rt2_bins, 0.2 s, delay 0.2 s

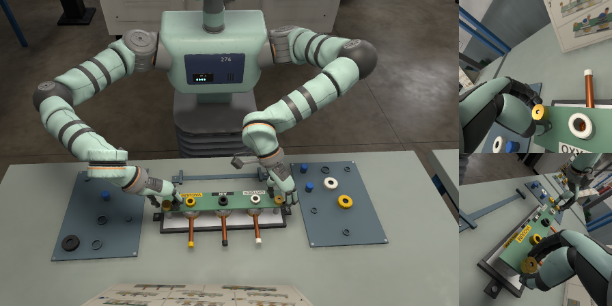R 551 -146 80, 1 -1 -100, 4 100 -1, 28, tips 13 19 104, 20 59 106, 5 60 105. L 552 144 78, 0 -1 -100, -72 -69 1, 27, tips 13 -20 105, 20 -60 105, 5 -59 105. Base. Camera 988 -31 771, -65 7 -75, 7 100 2

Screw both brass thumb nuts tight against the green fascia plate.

0 128 128 128 129 127 148 237 128 129 128 128 130 127 128 127 128 128 128 128 127 127 147 198 128 127 128 128 130 128 129 125 128 128 128 128
